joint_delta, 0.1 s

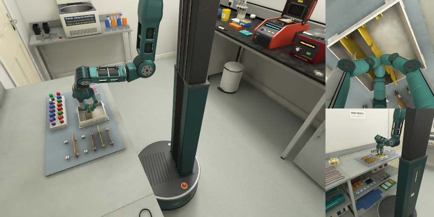R joints -7 1 98 -35 -79 -123, 420 -23 56, -4 -3 -100, -64 77 0, 0, tips 0 -7 151, 8 5 153, -6 4 152. Torso joints 837. Base. Camera 238 793 705, -19 -73 -65, -97 25 0

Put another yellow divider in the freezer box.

R500500501500499499509t500492501i505503499m493504500 B500500500
